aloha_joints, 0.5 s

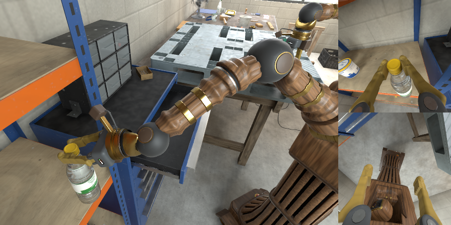R joints 130 10 83 94 128 88 -99, 364 24 1180, 0 -1 -100, 0 -100 1, 100. L joints 152 43 -76 75 -55 33 -118, 264 918 1170, 51 79 -32, 84 -54 0, 25. Torso joints 414. Camera -99 850 1533, 69 -36 -63, -45 -89 3
[2.657, 0.757, -1.328, 1.308, -0.959, 0.572, -2.053, 0.25, 2.261, 0.177, 1.448, 1.643, 2.233, 1.545, -1.729, 1.00, 0.414]

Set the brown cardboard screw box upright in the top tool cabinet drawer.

[2.695, 0.553, -1.498, 1.732, -0.859, 0.832, -2.176, 0.00, 2.261, 0.181, 1.448, 1.650, 2.231, 1.540, -1.727, 1.00, 0.415]
